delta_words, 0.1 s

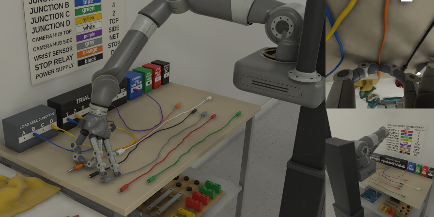R -243 754 1253, -24 90 -35, 75 -6 -66, 0, tips 0 -14 158, 30 126 155, 0 9 161, -30 125 157. Base. Camera 761, 1 40 92, 100 -3 0

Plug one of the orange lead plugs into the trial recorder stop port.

R right 1 up 1 tipaway 0t500504498i500492507m500491495r500493506
